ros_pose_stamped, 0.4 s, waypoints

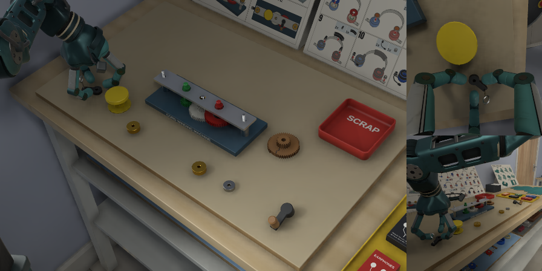R 492 -8 26, 0 -1 -100, -17 99 -1, 32, tips 0 -24 136, 21 12 136, -21 12 136. Base. Camera -441 -454 894, 67 16 -72, 13 -99 -9
pose: {position: {x: 0.4915, y: -0.0085, z: 0.0263}, orientation: {x: 0.083, y: -0.997, z: 0.003, w: 0.002}}
gripper: {position: 0.0316}
thumb: {thumb_x: 0.0000, thumb_y: -0.0242, thumb_z: 0.1363}
index: {index_x: 0.0208, index_y: 0.0120, index_z: 0.1363}
middle: {middle_x: -0.0209, middle_y: 0.0121, middle_z: 0.1362}
base: {forward: 0.0000, left: 0.0000, turn_left: 0.000}

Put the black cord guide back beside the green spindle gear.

pose: {position: {x: 0.4921, y: -0.0084, z: 0.0121}, orientation: {x: 0.096, y: -0.995, z: 0.003, w: 0.002}}
gripper: {position: 0.0320}
thumb: {thumb_x: 0.0000, thumb_y: -0.0240, thumb_z: 0.1363}
index: {index_x: 0.0208, index_y: 0.0126, index_z: 0.1365}
middle: {middle_x: -0.0209, middle_y: 0.0126, middle_z: 0.1364}
